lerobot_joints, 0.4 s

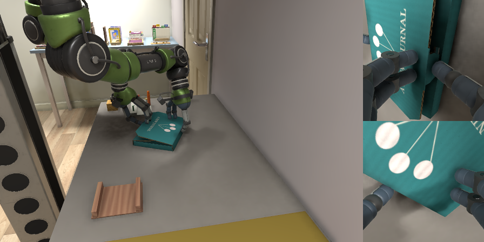R joints -30 0 85 -23 -95 -66, 404 -45 41, -3 25 -97, -10 96 25, 64, tips 0 -42 145, 12 41 146, -12 37 146. L joints -49 -22 104 0 -84 10, 288 2 49, 47 -38 -80, -62 51 -60, 15, tips 0 18 145, 12 -14 146, -12 -14 146. Torso joints 778. Base. Camera 111 -755 453, 35 81 -47, 91 -41 -1
{"right_j1.pos": -30.3, "right_j2.pos": -0.3, "right_j3.pos": 84.7, "right_j4.pos": -23.4, "right_j5.pos": -95.1, "right_j6.pos": -65.7, "right_grip.pos": 51, "right_thumb_x.pos": 0.0, "right_thumb_y.pos": -41.9, "right_thumb_z.pos": 145.5, "right_index_x.pos": 11.5, "right_index_y.pos": 41.3, "right_index_z.pos": 146.0, "right_middle_x.pos": -11.5, "right_middle_y.pos": 37.1, "right_middle_z.pos": 146.4, "left_j1.pos": -49.2, "left_j2.pos": -22.3, "left_j3.pos": 103.6, "left_j4.pos": 0.4, "left_j5.pos": -84.4, "left_j6.pos": 10.0, "left_grip.pos": 12, "left_thumb_x.pos": 0.0, "left_thumb_y.pos": 17.9, "left_thumb_z.pos": 145.1, "left_index_x.pos": 11.5, "left_index_y.pos": -14.5, "left_index_z.pos": 145.7, "left_middle_x.pos": -11.5, "left_middle_y.pos": -14.4, "left_middle_z.pos": 145.6, "t1.pos": 778.5, "forward.pos": 0.0, "left.pos": 0.0, "turn_left.pos": 0.0}

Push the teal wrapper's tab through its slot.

{"right_j1.pos": -30.1, "right_j2.pos": -0.6, "right_j3.pos": 84.9, "right_j4.pos": -22.7, "right_j5.pos": -94.8, "right_j6.pos": -65.3, "right_grip.pos": 48, "right_thumb_x.pos": 0.0, "right_thumb_y.pos": -40.0, "right_thumb_z.pos": 145.1, "right_index_x.pos": 11.5, "right_index_y.pos": 37.3, "right_index_z.pos": 146.2, "right_middle_x.pos": -11.5, "right_middle_y.pos": 36.6, "right_middle_z.pos": 146.3, "left_j1.pos": -48.7, "left_j2.pos": -22.3, "left_j3.pos": 103.4, "left_j4.pos": 0.2, "left_j5.pos": -83.1, "left_j6.pos": 9.1, "left_grip.pos": 0, "left_thumb_x.pos": 0.0, "left_thumb_y.pos": 12.1, "left_thumb_z.pos": 143.1, "left_index_x.pos": 11.5, "left_index_y.pos": -13.5, "left_index_z.pos": 145.7, "left_middle_x.pos": -11.5, "left_middle_y.pos": -13.4, "left_middle_z.pos": 145.6, "t1.pos": 778.3, "forward.pos": 0.0, "left.pos": 0.0, "turn_left.pos": 0.0}
